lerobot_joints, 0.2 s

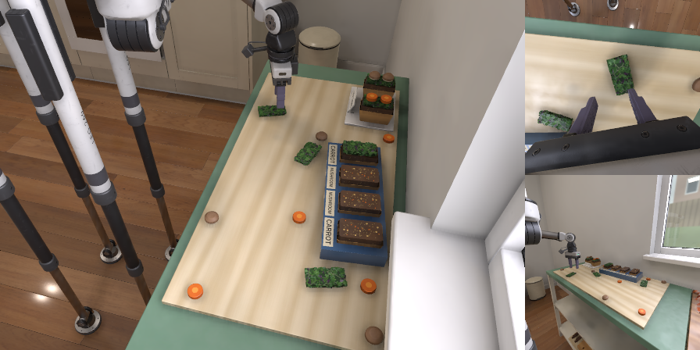R joints -87 94 97 136 93 82 125, 556 111 881, 1 0 -100, -10 99 0, 53. Torso joints 655. Base. Camera 547 -846 1545, -3 70 -71, 100 4 0
{"j1.pos": -86.9, "j2.pos": 94.3, "j3.pos": 97.4, "j4.pos": 136.0, "j5.pos": 92.5, "j6.pos": 81.6, "j7.pos": 125.2, "grip.pos": 48, "t1.pos": 654.7, "forward.pos": 0.0, "left.pos": 0.0, "turn_left.pos": 0.0}

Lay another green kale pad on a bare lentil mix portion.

{"j1.pos": -91.1, "j2.pos": 93.0, "j3.pos": 102.0, "j4.pos": 136.8, "j5.pos": 96.6, "j6.pos": 79.7, "j7.pos": 126.7, "grip.pos": 48, "t1.pos": 654.7, "forward.pos": 0.0, "left.pos": 0.0, "turn_left.pos": 0.0}
